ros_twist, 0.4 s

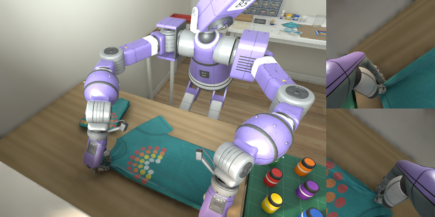R 687 -164 807, -25 0 -97, 97 0 -25, 2, tips 15 37 124, 21 53 126, 3 54 125, -13 53 122. L 683 206 808, -25 0 -97, -97 -1 25, 0, tips 14 -41 124, 21 -54 126, 4 -54 125, -13 -53 122. Base. Camera 912 176 1404, -66 -33 -67, -44 90 -1

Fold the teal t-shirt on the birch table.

right_twist: {linear: {x: 0.012, y: 0.000, z: -0.001}, angular: {x: 0.01, y: -0.14, z: 0.00}}
right_gripper: {position: 0.046}
right_thumb: {thumb_x: -0.002, thumb_y: -0.053, thumb_z: 0.006}
right_index: {index_x: 0.001, index_y: 0.046, index_z: 0.000}
right_middle: {middle_x: 0.002, middle_y: 0.036, middle_z: 0.000}
right_ring: {ring_x: 0.003, ring_y: 0.030, ring_z: -0.004}
left_twist: {linear: {x: 0.017, y: -0.001, z: -0.001}, angular: {x: 0.00, y: -0.14, z: 0.00}}
left_gripper: {position: 0.046}
left_thumb: {thumb_x: -0.001, thumb_y: 0.053, thumb_z: 0.006}
left_index: {index_x: 0.001, index_y: -0.043, index_z: -0.001}
left_middle: {middle_x: -0.001, middle_y: -0.034, middle_z: 0.000}
left_ring: {ring_x: 0.002, ring_y: -0.032, ring_z: -0.004}
cmd_vel: {linear: {x: 0.000, y: 0.000}, angular: {z: 0.000}}
